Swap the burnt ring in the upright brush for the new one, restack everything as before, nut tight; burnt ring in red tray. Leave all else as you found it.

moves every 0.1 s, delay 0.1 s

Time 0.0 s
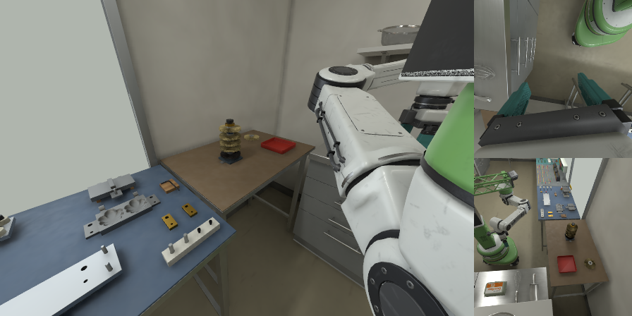C527 R637554366500600500463500407094e557508349 E432527

hold
B501497497
B503488488
B505477476
B507467465
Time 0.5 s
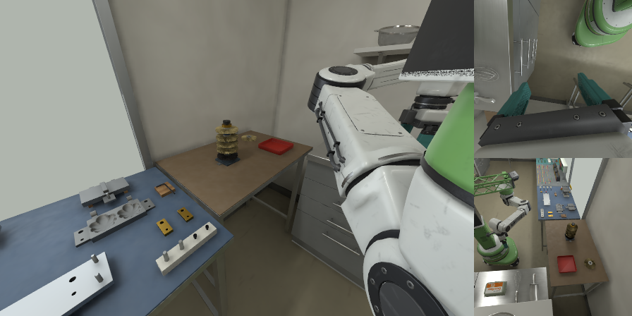C527 R637553366500600500463500407094e556508347 E432527

B508458457
B509451450
B510446445
B510444442
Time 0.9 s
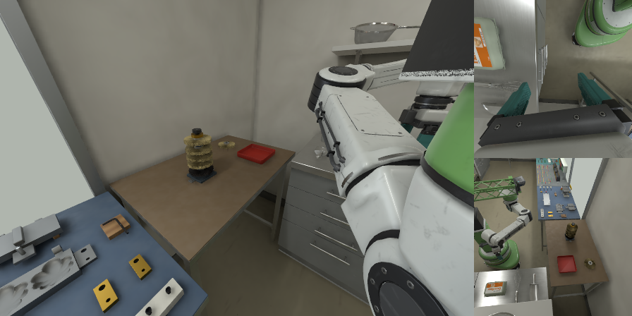C527 R637554366500600500463500407094e554508344 E432527

B510445442
B509448446
B509453452
B508460459
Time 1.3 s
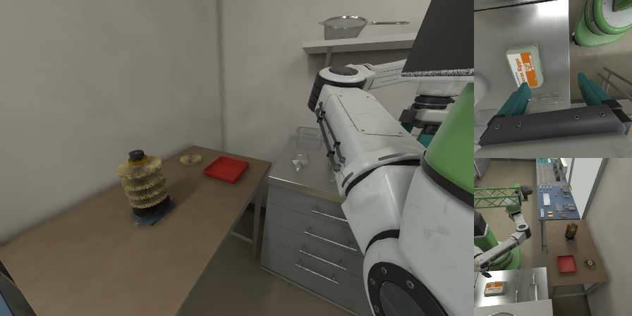C527 R637554366500600500463500407094e555508345 E432527

B506470468
B504480479
B502491491
hold
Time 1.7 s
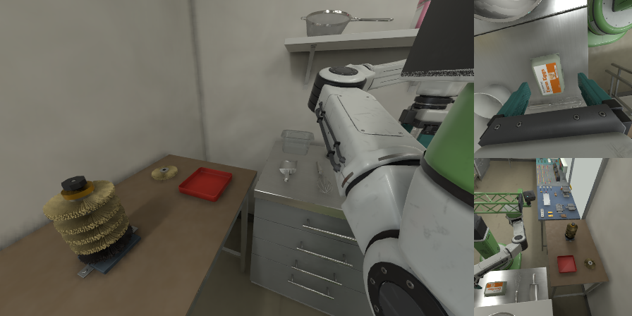C527 R637554366500600500463500407094e557508348 E432527

hold
hold
hold
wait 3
Re500499501
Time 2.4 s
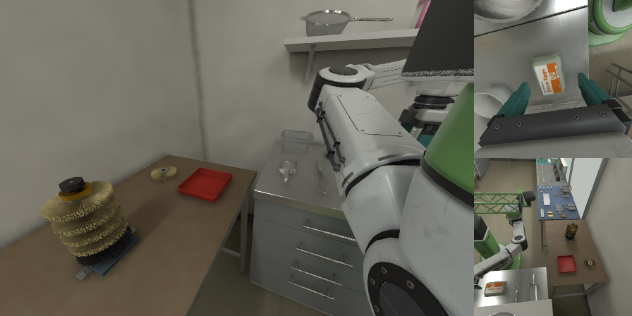C527 R637554366500600500463500407094e557508349 E432527

hold
Re499496501
R500501500e499495502
Re499494502
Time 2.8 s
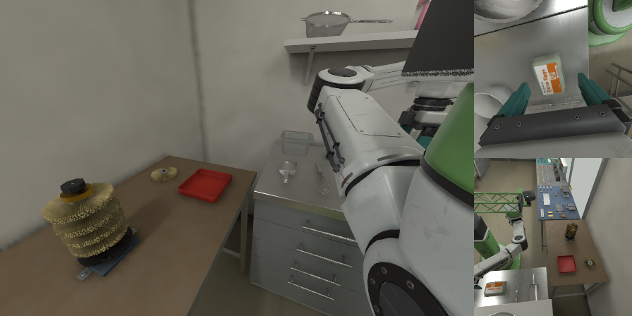C527 R637555366500600500463500407094e557509349 E432527

Re499495502
Re498494502
Re498493503
Re498492503
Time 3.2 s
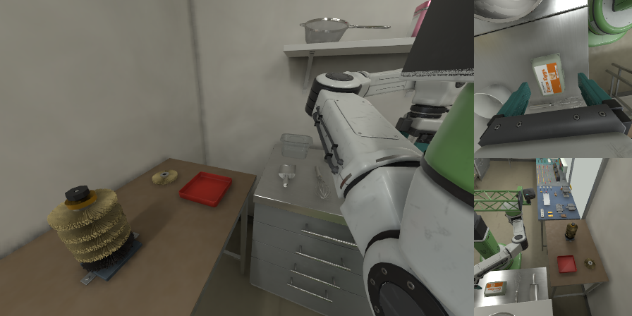C527 R637560366500600500463500407094e557512350 E432527

Re499492502
Re499492502
Re499492503
R500500500e498490503
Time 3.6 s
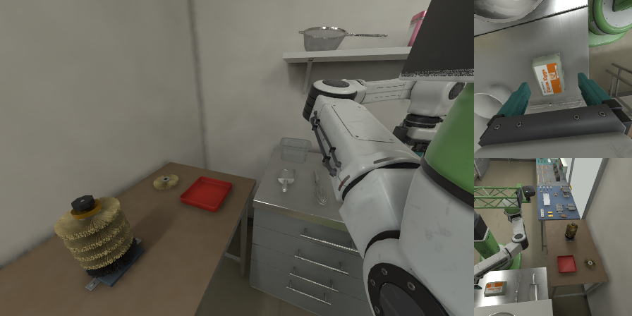C527 R637567366500600500463500407094e556515351 E432527

Re499490503
Re499489502
Re499491502
Re499492502
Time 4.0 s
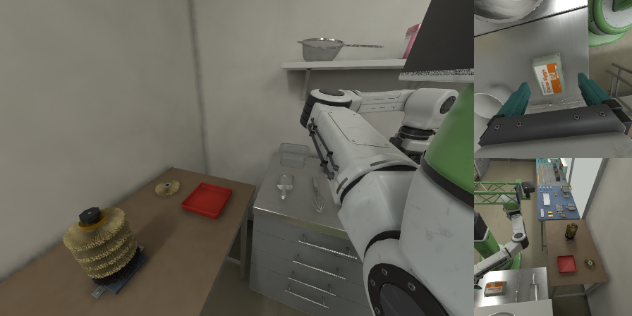C527 R637577366500600500463500407094e556520352 E432527

Re499491502
Re500490502
Re500490502
Re500490502
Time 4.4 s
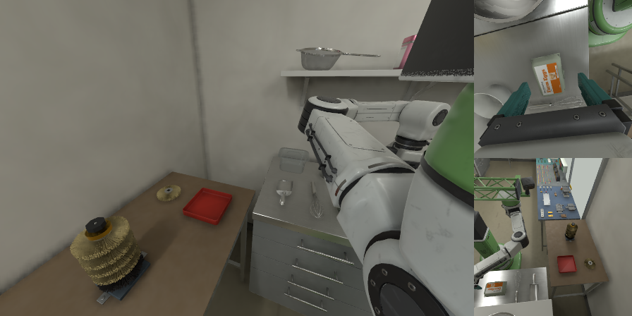C527 R637585366500600500463500407094e556525353 E432527

Re500489501
Re500491501
Re500491501
Re500490501
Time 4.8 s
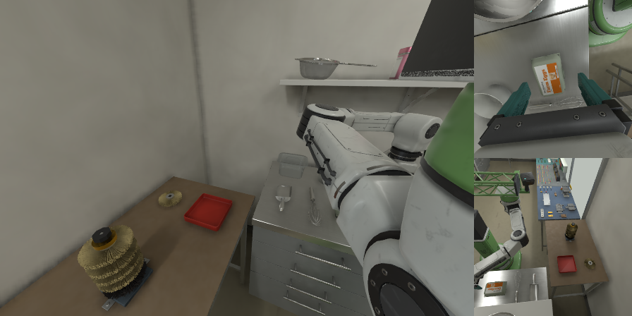C527 R637594366500600500463500407094e556529354 E432527

Re501490501
Re501489501
R500499500e501488501
Re501489501
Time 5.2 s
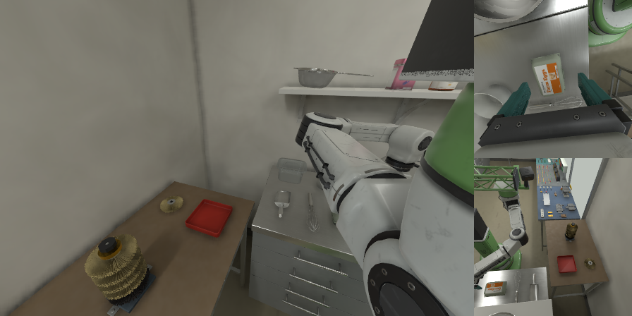C527 R637604366500600500463500407094e556535354 E432527

Re501490500
Re502492500
Re501493499
Re500493499
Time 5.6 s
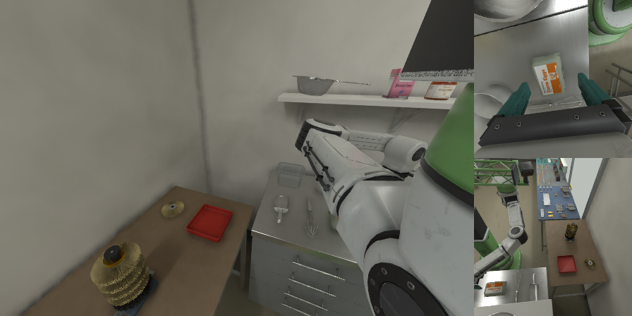C527 R637612366500600500463500407094e557539354 E432527

hold
hold
Re501494499
hold
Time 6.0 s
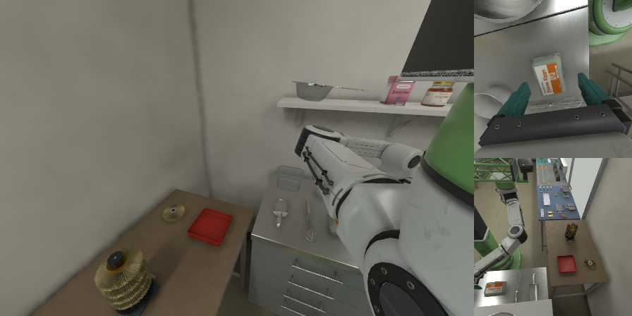C527 R637618366500600500463500407094e557543354 E432527

hold
R500500499e501499500
hold
hold
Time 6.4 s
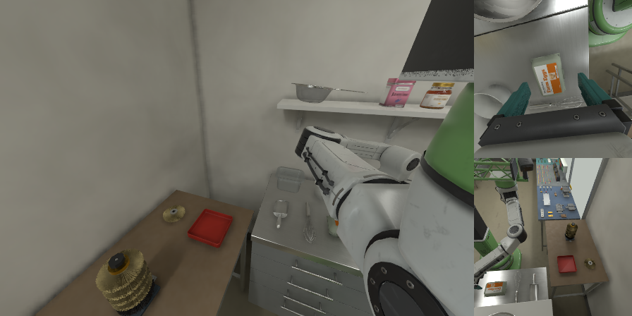C527 R637620366500600500463500407094e557544354 E432527

hold
hold
hold
E512508
E538524
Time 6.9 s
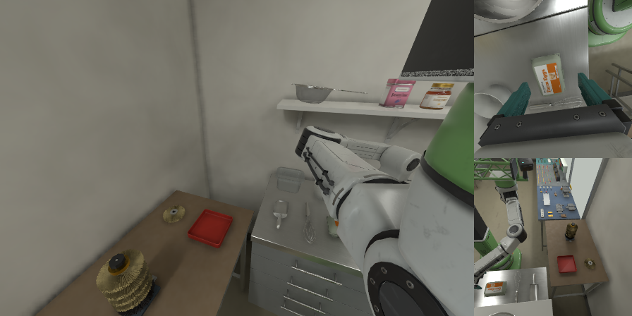C527 R637620366500600500462500407094e558544354 E432527

E571544
E598561
E610568
E602564
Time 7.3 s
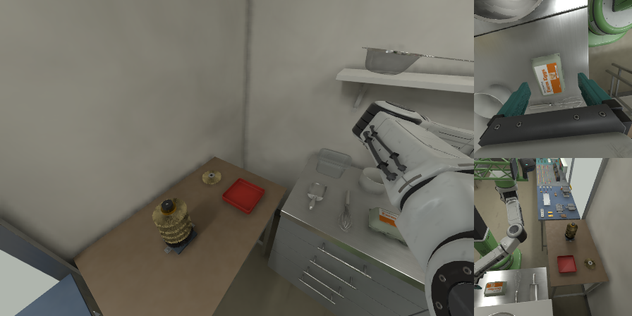C538 R674616318500600500436500423094e594539331 E450538

E576547
hold
hold
hold
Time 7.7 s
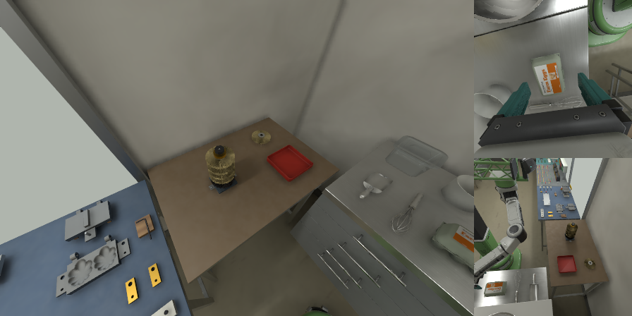C550 R693612262500600500415500447094e622535299 E468550

hold
hold
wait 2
Re498506501
Re497517501
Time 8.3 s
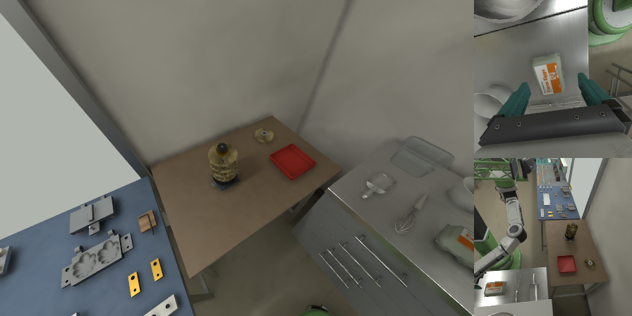C550 R693612260500600500414500448094e623535298 E469550

Re496527500
Re495531499
Re495531497
Re495532495
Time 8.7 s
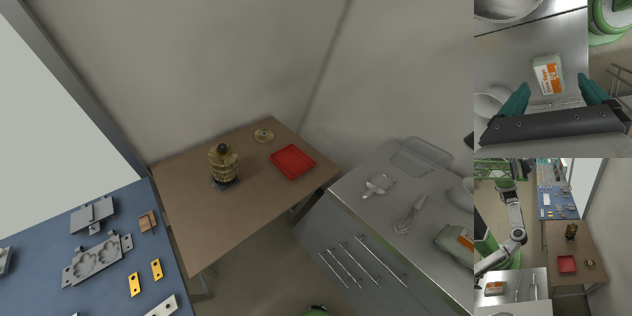C550 R693612260500600500414500449094e621545298 E469550

Re496530493
Re497530491
Re497529490
Re498526489
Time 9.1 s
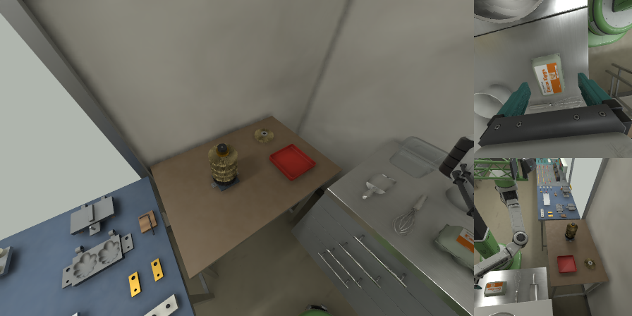C550 R693612260500600500414500448094e619558295 E469550

hold
R500500500
hold
hold
R499499500500500500460
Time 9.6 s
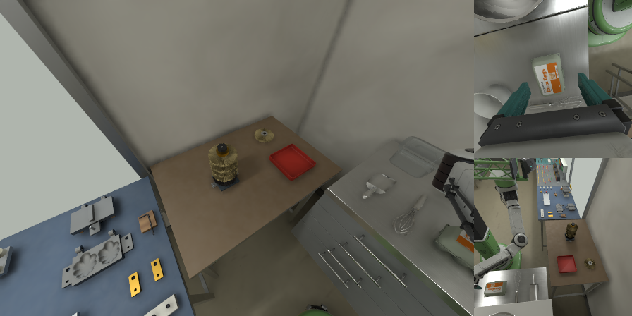C550 R693612260500600500414500448094e618565292 E469550

R492499503500503500460
R483499508500507500460
R469498514500512500500
R457497519500516500460e462500530
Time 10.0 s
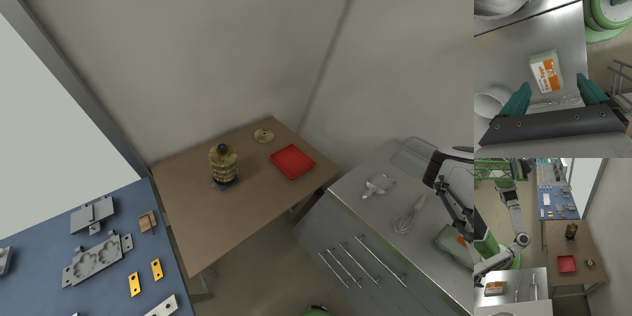C550 R688612262500600500411500455086e615566295 E469550

R450496522500518500500e456489536
R448496524500519501500e453485535
R447496524500520501500e451489530
R447497523500520501500
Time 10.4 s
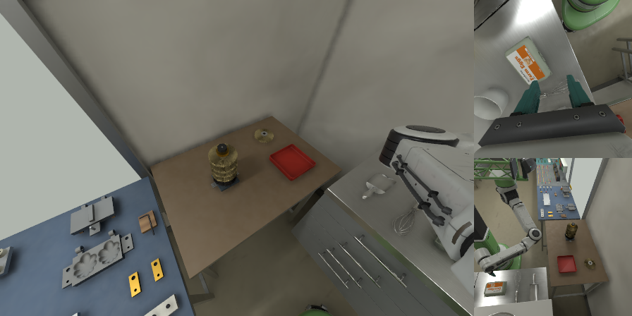C550 R668611272501600500402501480050e597564308 E469550

R447496523500520501500
R447496523499520501500
R447496524500520501500e443494513
R447497524500520501500e442490510
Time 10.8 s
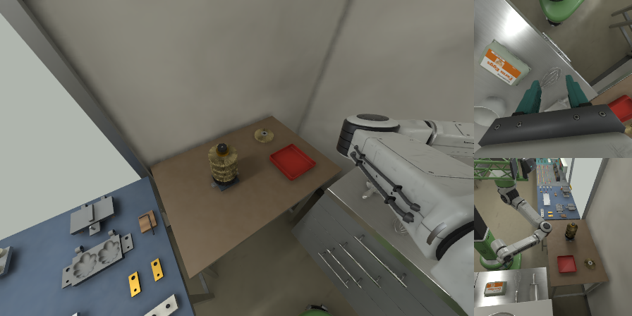C550 R645609281501600500400501509050e574562317 E469550

R447496524500520501500e440489506
R448496523500520501500e439490502
R448496523500520501500e439489497
R448496524500519501500e438489492
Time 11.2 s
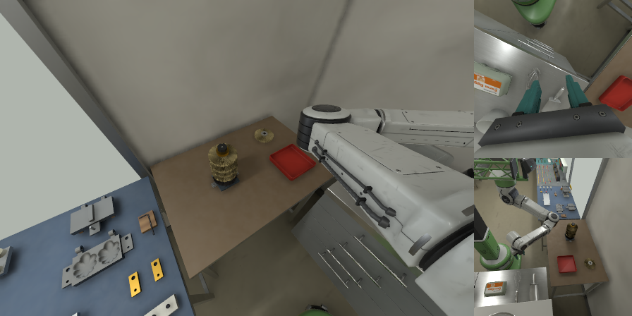C550 R623608291500600500408500538050e549558319 E469550

R448496524500519500500e438486487
R448496523500520500500
R448496523500520501500
R449497523500520501500
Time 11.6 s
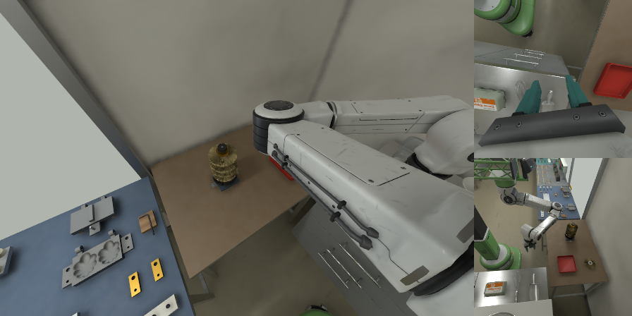C550 R600606302501600500422500563050e522553314 E469550

R448497523500520501500
R448496523500520500500e451482468
R448496523500520500500
R449496523500520500500
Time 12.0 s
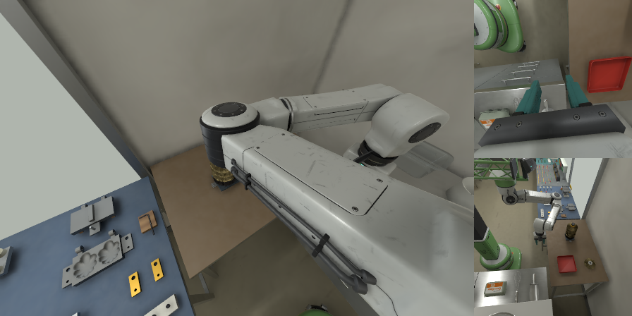C550 R578605311501600500444500583050e499547302 E469550

R449496524500520501500
R448496524500520501500
R448496524501520500500e474496466
R448496523501520500500e479497469
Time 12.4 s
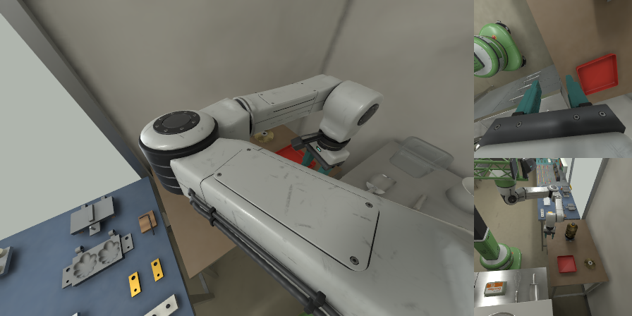C550 R556603322500600500470500595050e484542287 E469550

R449496523500520500500e482493473
R449497523500520501500e486490478
R448497523500520501500e488491480
R448496523500520500500e492493485
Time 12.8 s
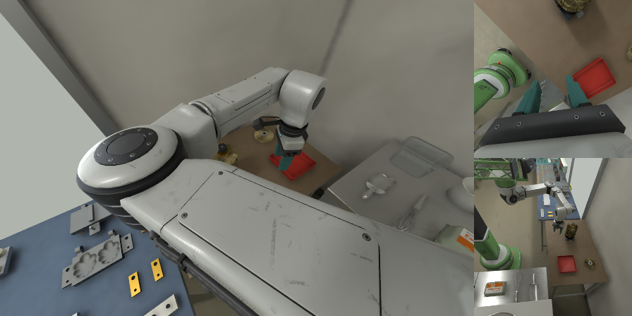C550 R534602332500600500499500600050e476539275 E469550

R448496523501520500500e494494488
R449496523501520500500e495496490
R449496523501520500500e497496494
R449497524500520501500e499496498
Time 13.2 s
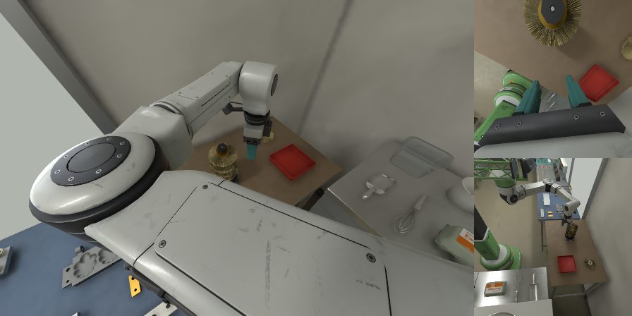C550 R512600341501600500528500596050e472537269 E469550

R449496523500519501500e501495503
R453496522501518501500e502496505
R464497517501515500500
R477498511500510500500
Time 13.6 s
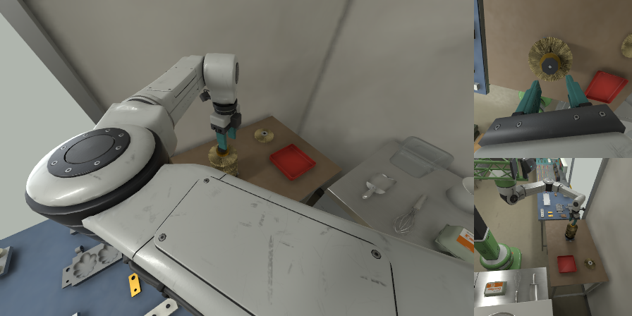C550 R491599351500600500552500585050e473535270 E469550

R489499505500505501500
hold
hold
hold
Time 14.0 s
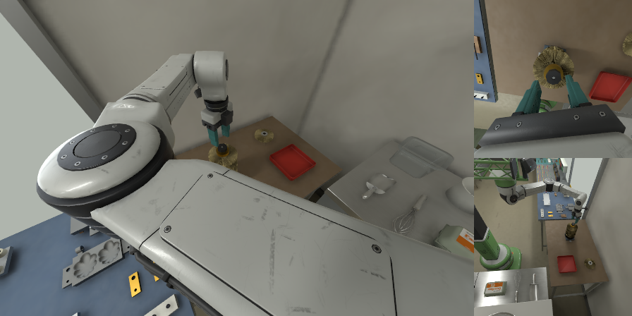C550 R486599353500600500558500582050e473535272 E469550

hold
hold
hold
R501500500
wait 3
R501504500
R501510500
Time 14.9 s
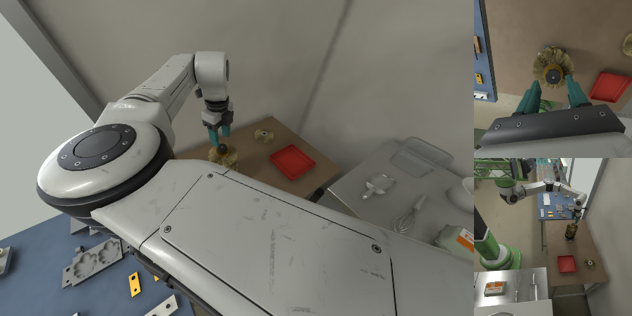C550 R487599353500600500558500582050e473535272 E469550

R502519499
R502525499
R502522499
R501515499
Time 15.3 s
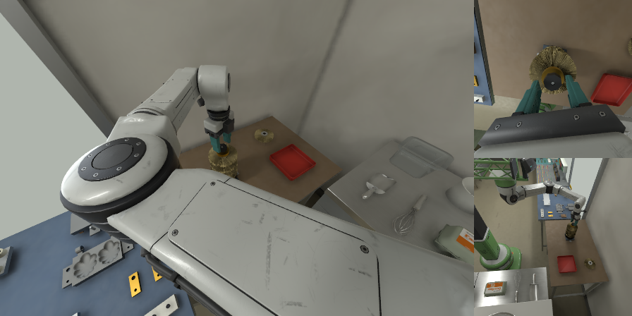C550 R487607353500600500558500582050e474539272 E469550

R500507500e500501499
R500502500
hold
hold
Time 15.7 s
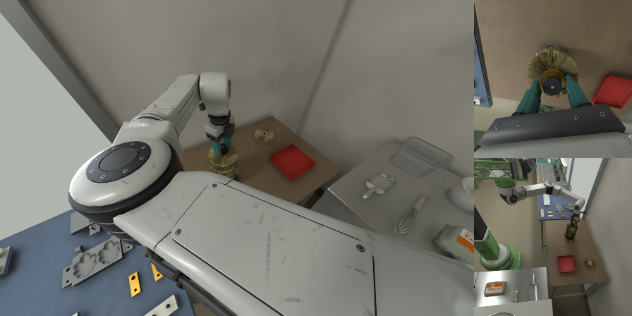C550 R487610353500600500558500582050e474541272 E469550

hold
R500500500500499499500
R500500500500499499460
R499500499500499500460
R500499499500500500460
hold
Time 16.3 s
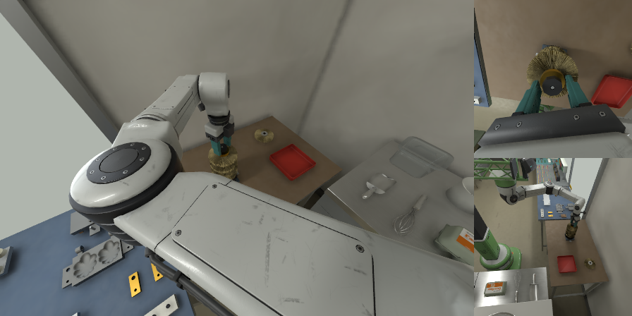C550 R487610353500600500557500582050e474541272 E469550

hold
R500500500500500500460
R500500500500500500465
hold
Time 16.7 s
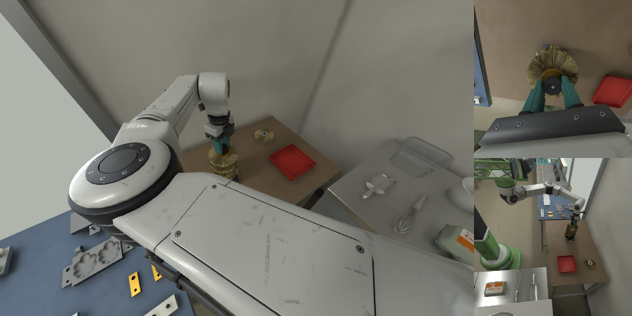C550 R487610353501600500557500582035e474541272 E469550

R500500500500496500500
R500500500500478500500
R500500500500457500500e500501500
R500500500500447500500
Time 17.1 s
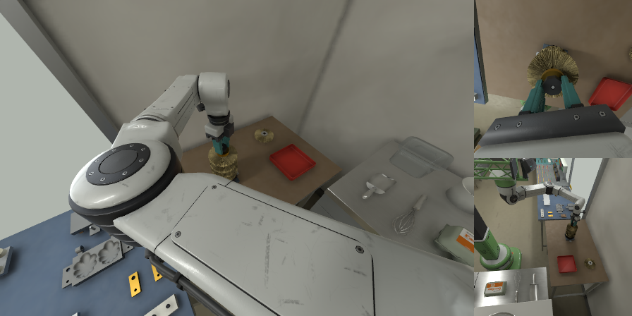C550 R487610353501600500546500589035e474542272 E469550

R500500500500445500500
R500500500500445500500e500501500
R500500500500445500500
R500500500500445500500
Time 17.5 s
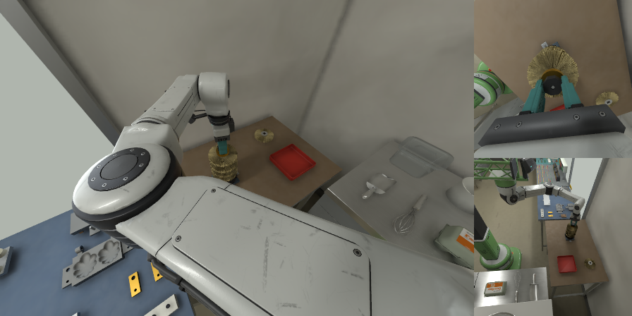C550 R487610353500600500469500595035e474542271 E469550

R500500500499445500500e501502501
R500500500499445499500
R500500500500445499500e500502500
R500500500499445499500
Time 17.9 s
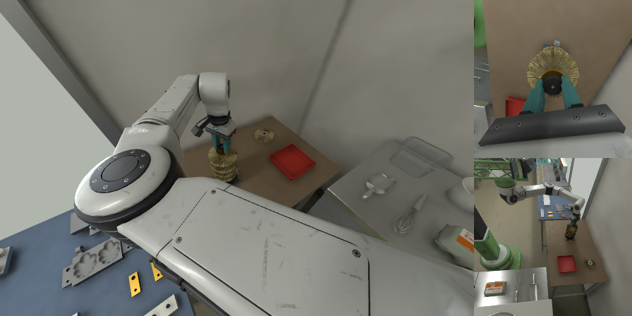C550 R487610353500600500410500543035e474544271 E469550

R500500500499445499500
R500500500500445499500e501504501
R501500500500445499500
R501500500500445499500e500502499
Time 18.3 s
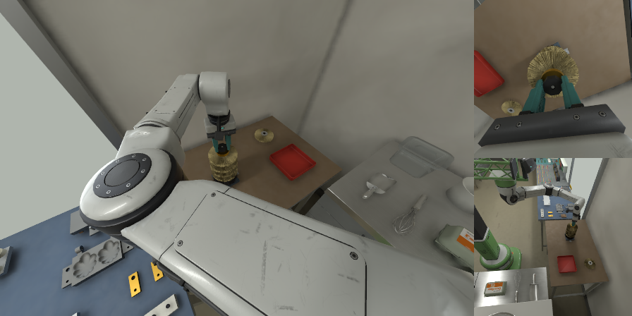C550 R487610353500600500406500465035e474545271 E469550

R501500500500445499500
R501500500500445499500
R501500500500445499500e501505500
R501500500500445499500
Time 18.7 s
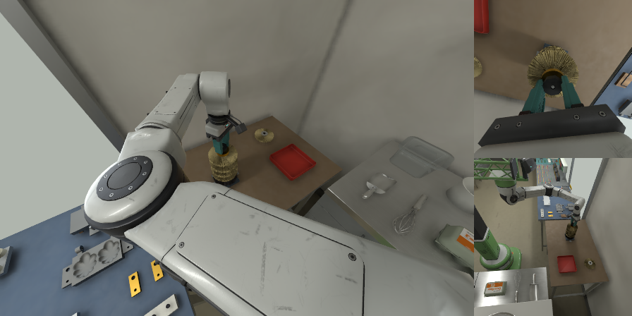C550 R487610353500600500461500408035e475546271 E469550

R501500500500445499500e501506499
R501500500501445499500
R501500500501445499500e500505498
R501500500501445499500
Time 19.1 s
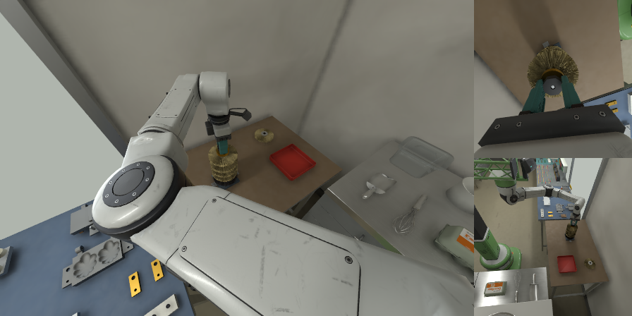C550 R487610353500600500540500408035e475548271 E469550

R501500500501449499500e501506500
R501500500501467499500
hold
hold
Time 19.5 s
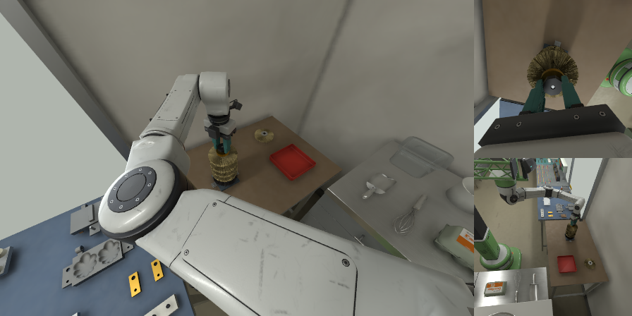C550 R487610352500600500588500453035e475550271 E469550

hold
R500500500501500499512
hold
hold
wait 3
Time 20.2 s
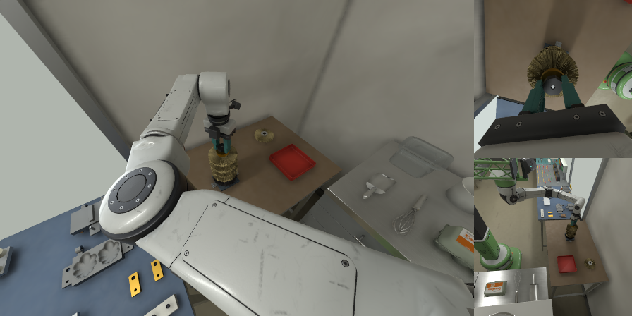C550 R487610352500600500589500455040e475550271 E469550

hold
R501499500500500500500
R501499500500512500500
R500500500500533500500e499495501
